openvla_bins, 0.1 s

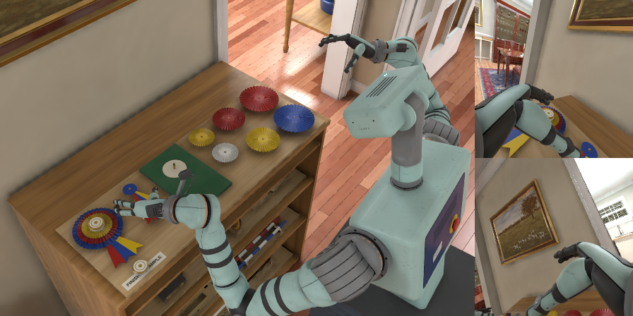R 262 -273 1308, -78 56 -28, -61 -78 16, 81, tips 13 -10 103, 18 89 104, 3 90 105. L -247 95 1198, -46 -24 85, 87 -32 38, 81, tips 13 10 103, 18 -89 104, 3 -90 105. Base. Camera 1073, 1 -68 -73

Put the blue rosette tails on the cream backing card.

128 128 128 128 128 128 255 128 128 128 128 128 128 128 128 128 134 121 131 126 120 116 255 128 128 128 128 128 128 128 128 128 128 128 128
